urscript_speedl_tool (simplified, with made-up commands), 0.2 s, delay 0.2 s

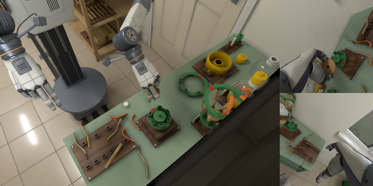R -285 500 319, 0 100 0, 60 0 -80, 96, tips 15 -12 123, 24 105 124, 6 106 125, -10 40 67, -22 39 60. L 51 633 410, 43 90 -3, -29 17 94, 49, tips 15 -14 124, 24 -79 126, 6 -77 125, -10 -43 56, -22 -42 51. Base. Camera 812, 0 85 53, 100 0 0

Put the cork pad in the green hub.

right: speedl(in_tool([0.000, 0.000, 0.000, 0.00, 0.00, 0.00]), a=5)
right: rq_move(0)
right: set_thumb([0.000, 0.000, 0.000])
right: set_index([0.000, 0.000, 0.000])
right: set_middle([0.000, 0.000, 0.000])
right: set_ring([0.000, 0.000, 0.000])
right: set_little([0.000, 0.000, 0.000])
left: speedl(in_tool([0.000, 0.000, 0.000, 0.00, 0.00, 0.00]), a=5)
left: rq_move(165)
left: set_thumb([0.000, 0.000, 0.000])
left: set_index([0.000, 0.000, 0.000])
left: set_middle([0.000, 0.000, 0.000])
left: set_ring([0.000, 0.000, 0.000])
left: set_little([0.000, 0.000, 0.000])
set_base([0.274, -0.001, 0.00])
